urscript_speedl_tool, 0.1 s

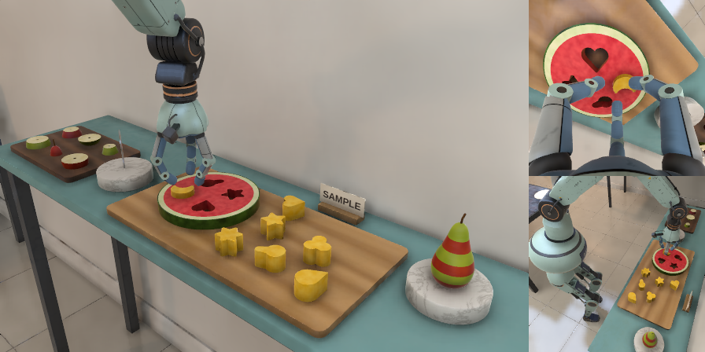R -148 407 838, 0 100 0, -83 0 56, 40, tips 0 -28 146, 24 14 146, -24 15 146. Base. Camera 489, 0 44 90, 100 0 0

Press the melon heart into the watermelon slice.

speedl(in_tool([-0.097, -0.185, -0.016, 0.00, -0.01, 0.63]), a=5)
rq_move(182)
set_thumb([0.000, 0.000, 0.000])
set_index([0.000, 0.000, 0.000])
set_middle([0.000, 0.000, 0.000])
set_base([0.000, 0.000, 0.00])
